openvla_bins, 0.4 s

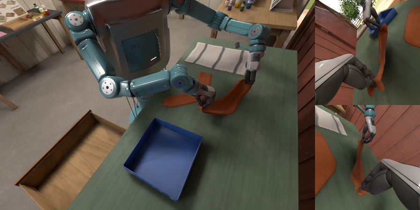R 216 -7 671, 17 62 77, 99 -12 -13, 0, tips 13 37 124, 19 43 123, 5 47 125. L 458 -120 729, 21 73 65, 37 -68 64, 0, tips 14 -36 125, 24 -47 125, 3 -48 126. Base. Camera 1437, -10 -63 -77

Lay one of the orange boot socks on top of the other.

87 112 142 125 116 111 0 128 128 128 128 128 128 128 128 128 78 96 158 134 102 121 1 128 128 128 128 128 128 128 128 128 128 128 128
